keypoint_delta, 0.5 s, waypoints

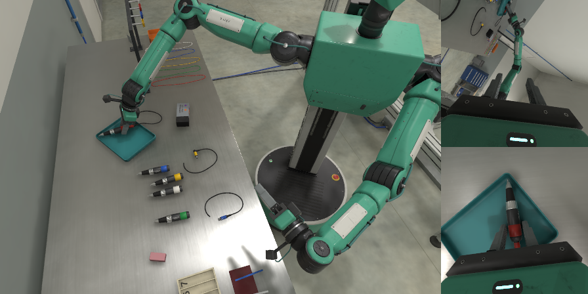R -431 915 800, -42 89 -16, -36 0 93, 34. L 114 697 372, -55 -1 84, -34 -91 -24, 52. Camera 936, 0 80 60, 100 0 0

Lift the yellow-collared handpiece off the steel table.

R549439490501500500502500501 L500500500
